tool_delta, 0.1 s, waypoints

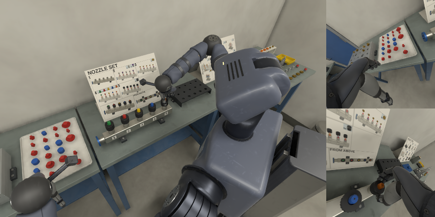R 15 638 715, 0 100 1, 26 -1 96, 34, tips 7 22 124, 25 72 125, 5 70 125, -10 43 56, -22 41 51. L -360 593 208, 0 100 0, 83 0 -56, 96, tips 15 12 123, 21 -106 124, 4 -106 125, -13 -107 122, -28 -104 102. Base. Camera 761, 1 70 71, 100 -1 0

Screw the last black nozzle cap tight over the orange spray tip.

R502500493500500499520t505486500i499514500m501516500r500498504l501498502 L500499500 B500500499
